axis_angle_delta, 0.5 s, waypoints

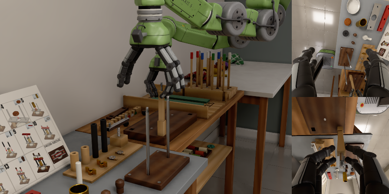R 434 271 963, -1 26 -97, -100 -1 1, 25, tips 18 -20 146, 18 21 146, -18 20 147, -18 -20 146. L 253 668 1108, 0 0 -100, 99 11 0, 126, tips 18 74 147, 18 -74 147, -18 -74 147, -18 74 147. Base. Camera -150 1404 1301, 48 -84 -26, -87 -49 -2

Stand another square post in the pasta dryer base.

right position: 0.0 -0.1 5.2; gripper: 2.5; index: 0.0 0.0 0.0; middle: 0.0 0.0 0.0; ring: 0.0 0.0 0.0
left position: 0.0 0.0 0.0
base: 0.0 0.0 0.0
